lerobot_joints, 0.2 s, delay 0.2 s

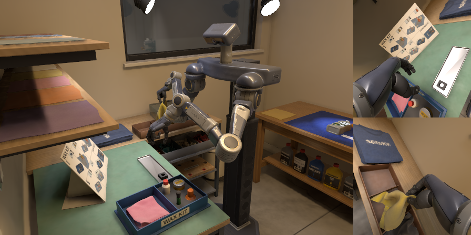R joints 85 36 20 108 17 -115 -37, 98 -613 1018, 0 0 -100, 56 -83 0, 0, tips 14 38 125, 26 49 125, 4 51 126, -10 42 56, -22 42 51. L joints 25 65 -68 109 47 -88 37, 459 6 1040, 0 0 -100, -85 53 0, 40, tips 15 -19 124, 24 -74 126, 7 -75 125, -10 -40 66, -21 -39 59. Torso joints 617. Base. Camera 955 988 1576, -49 -80 -35, -85 53 -3
{"right_j1.pos": 84.5, "right_j2.pos": 35.6, "right_j3.pos": 20.3, "right_j4.pos": 107.8, "right_j5.pos": 16.7, "right_j6.pos": -114.5, "right_j7.pos": -37.4, "right_grip.pos": 0, "right_thumb_x.pos": 13.9, "right_thumb_y.pos": 37.7, "right_thumb_z.pos": 125.0, "right_index_x.pos": 25.6, "right_index_y.pos": 48.5, "right_index_z.pos": 125.2, "right_middle_x.pos": 4.0, "right_middle_y.pos": 51.4, "right_middle_z.pos": 126.2, "right_ring_x.pos": -10.1, "right_ring_y.pos": 42.5, "right_ring_z.pos": 56.0, "right_little_x.pos": -21.8, "right_little_y.pos": 41.8, "right_little_z.pos": 51.0, "left_j1.pos": 25.0, "left_j2.pos": 65.3, "left_j3.pos": -68.3, "left_j4.pos": 109.1, "left_j5.pos": 46.8, "left_j6.pos": -88.0, "left_j7.pos": 37.3, "left_grip.pos": 42, "left_thumb_x.pos": 15.0, "left_thumb_y.pos": -19.4, "left_thumb_z.pos": 124.3, "left_index_x.pos": 24.0, "left_index_y.pos": -74.4, "left_index_z.pos": 125.6, "left_middle_x.pos": 6.6, "left_middle_y.pos": -74.6, "left_middle_z.pos": 124.9, "left_ring_x.pos": -9.6, "left_ring_y.pos": -39.9, "left_ring_z.pos": 65.8, "left_little_x.pos": -21.3, "left_little_y.pos": -39.0, "left_little_z.pos": 59.4, "t1.pos": 617.0, "forward.pos": 0.0, "left.pos": 0.0, "turn_left.pos": 0.0}

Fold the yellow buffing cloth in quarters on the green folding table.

{"right_j1.pos": 92.2, "right_j2.pos": 37.5, "right_j3.pos": 5.3, "right_j4.pos": 117.9, "right_j5.pos": 19.6, "right_j6.pos": -115.3, "right_j7.pos": -17.2, "right_grip.pos": 0, "right_thumb_x.pos": 18.1, "right_thumb_y.pos": 64.2, "right_thumb_z.pos": 114.4, "right_index_x.pos": 19.9, "right_index_y.pos": 36.4, "right_index_z.pos": 119.8, "right_middle_x.pos": 5.1, "right_middle_y.pos": 38.2, "right_middle_z.pos": 118.7, "right_ring_x.pos": -10.3, "right_ring_y.pos": 42.7, "right_ring_z.pos": 55.7, "right_little_x.pos": -21.2, "right_little_y.pos": 41.0, "right_little_z.pos": 51.2, "left_j1.pos": 24.9, "left_j2.pos": 65.4, "left_j3.pos": -68.2, "left_j4.pos": 109.1, "left_j5.pos": 47.0, "left_j6.pos": -88.2, "left_j7.pos": 37.3, "left_grip.pos": 42, "left_thumb_x.pos": 15.0, "left_thumb_y.pos": -19.4, "left_thumb_z.pos": 124.3, "left_index_x.pos": 24.0, "left_index_y.pos": -74.5, "left_index_z.pos": 125.6, "left_middle_x.pos": 6.6, "left_middle_y.pos": -74.4, "left_middle_z.pos": 124.9, "left_ring_x.pos": -9.7, "left_ring_y.pos": -40.4, "left_ring_z.pos": 65.5, "left_little_x.pos": -20.7, "left_little_y.pos": -38.8, "left_little_z.pos": 59.2, "t1.pos": 615.8, "forward.pos": 0.0, "left.pos": 0.1, "turn_left.pos": 0.0}
